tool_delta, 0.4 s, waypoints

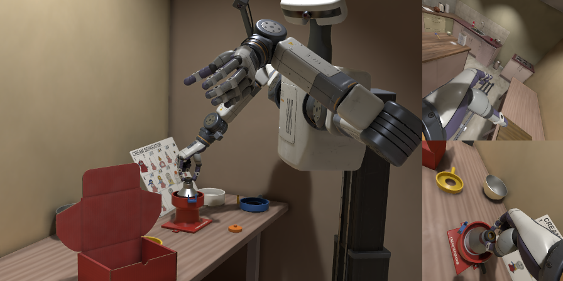R -67 538 2189, 1 100 0, -96 1 -28, 16, tips 15 25 124, 15 69 126, 6 43 74, -10 40 66, -21 39 60. L -19 97 1116, -84 46 -29, -33 -1 94, 96, tips 15 12 123, 21 -106 124, 4 -106 125, -13 -107 122, -28 -104 102. Base. Camera 723, 1 18 98, 100 -3 0

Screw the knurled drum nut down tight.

R500503499499500574484t502513497i502483495m500500497r500500497l501500497 L500500500 B500500500
